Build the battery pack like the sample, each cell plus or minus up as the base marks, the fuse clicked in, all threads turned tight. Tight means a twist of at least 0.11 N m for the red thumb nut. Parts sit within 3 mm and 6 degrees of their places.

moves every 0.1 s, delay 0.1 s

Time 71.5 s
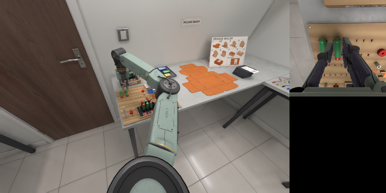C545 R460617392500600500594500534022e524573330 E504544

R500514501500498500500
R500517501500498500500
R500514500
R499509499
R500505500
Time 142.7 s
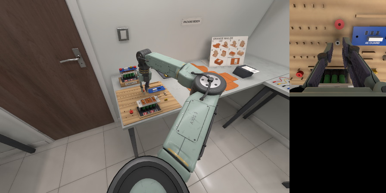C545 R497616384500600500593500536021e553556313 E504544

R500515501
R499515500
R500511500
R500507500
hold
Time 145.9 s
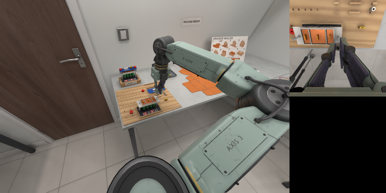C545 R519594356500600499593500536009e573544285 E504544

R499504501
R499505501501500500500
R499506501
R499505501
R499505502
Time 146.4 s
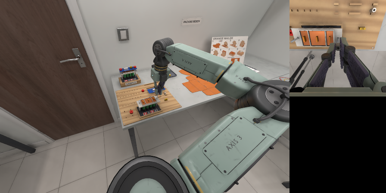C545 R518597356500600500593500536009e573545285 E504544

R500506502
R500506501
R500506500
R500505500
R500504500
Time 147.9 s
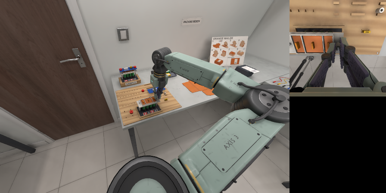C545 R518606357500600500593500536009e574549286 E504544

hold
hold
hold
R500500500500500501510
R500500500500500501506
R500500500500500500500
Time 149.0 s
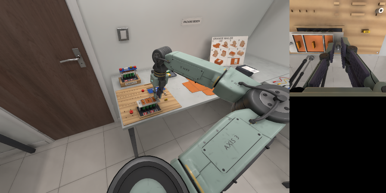C545 R518602357500600500593500536015e574548286 E504544

R506471508
R512485516
R518504525499500500506
R522521530
R524530533
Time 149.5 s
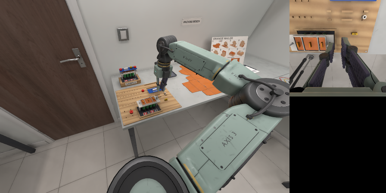C545 R525598367499600499593501536021e571548290 E504544

R523533533
R522532532
R521530529
R517523523
R511516516
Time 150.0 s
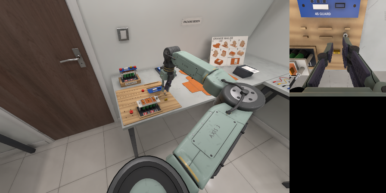C545 R535613381499600499593501536021e569556297 E504544

R505509509
R503505504
R502502502
hold
hold
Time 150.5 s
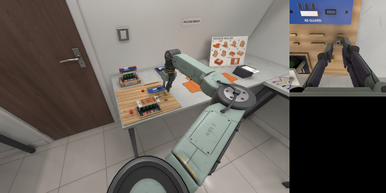C545 R538616385500600499593501536021e568559300 E504544

hold
R501507500
R501513500
R500516500
R499513500501500500500
R500509500
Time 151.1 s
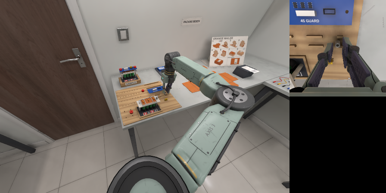C545 R538621385500600499593501536021e568561300 E504544

R501505500
hold
hold
R499500500500500500479
hold
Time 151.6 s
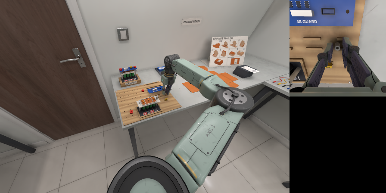C545 R538623385500600500593500536021e569562300 E504544

hold
hold
hold
hold
hold
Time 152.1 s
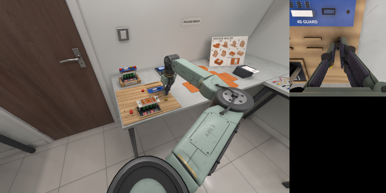C545 R538623385500600500593500536009e569562300 E504544

hold
R500498500
R500491500
R500482500
R498469498
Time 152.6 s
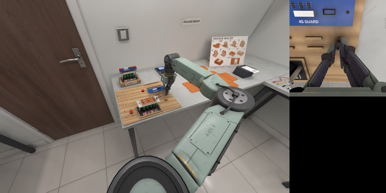C545 R538621385500600500593500536009e569562300 E504544

R493459494
R483459486
R473466478
R465478470
R460487466e504491490
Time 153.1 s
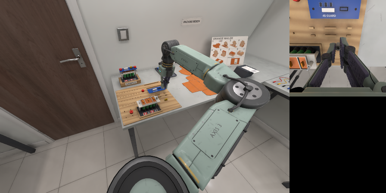C545 R529602378500600501593499536009e568552297 E504544

R456491463
R456492464
R457493464
R457493464
R458493465e496498504
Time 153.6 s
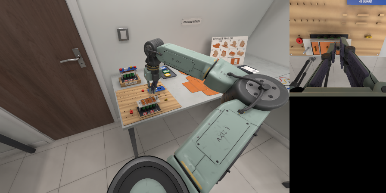C545 R507598359500600501593499536009e568546293 E504544

R461493468e496507510
R470495476
R482497485
R490498491
R495500495
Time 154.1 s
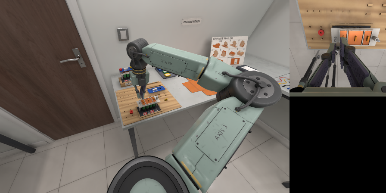C545 R492595346500600501593500536009e566545295 E504544

R498500499
hold
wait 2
R500501500
R499502501
R499504501
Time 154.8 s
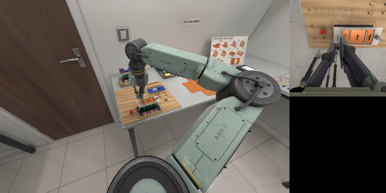C545 R491595345500600500593500536009e566545295 E504544

R499505501
R499505501
R499505502
R499506502
R499506501
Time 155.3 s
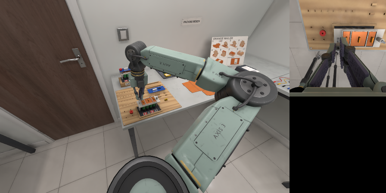C545 R490597346500600500593500536009e565546296 E504544

R499505500
R500505500
R500505500
R500505500
R500504500
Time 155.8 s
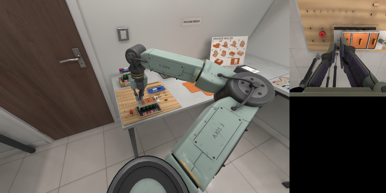C545 R490600346500600500593500536009e565547297 E504544

hold
hold
hold
R500505500
R500511500
R500513500
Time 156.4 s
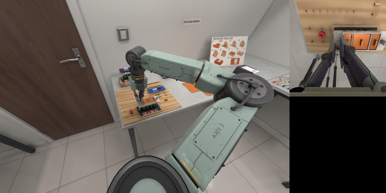C545 R490602346500600500593500536009e566548297 E504544

R500511500
R500507500
R500504500
R500502500
hold
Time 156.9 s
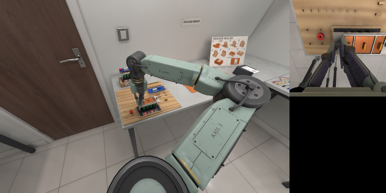C545 R490607346500600500593500536009e566550297 E504544

hold
hold
R500500500500500500510
R500500500500500500506
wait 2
R500495500
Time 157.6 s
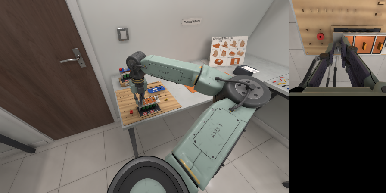C545 R490607346500600500593500536015e566550297 E504544

R500487500
R501476502500498500500
R503466505499495500500
R508468512499489500500
R513482520500482500500
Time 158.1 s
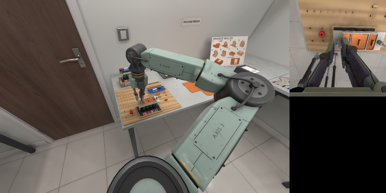C545 R491595347500600500591500541015e565546297 E504544

R517497528500476500540
R520509532500473499540
R521516533500472499540
R520518532500471500538
R521518533501471500500
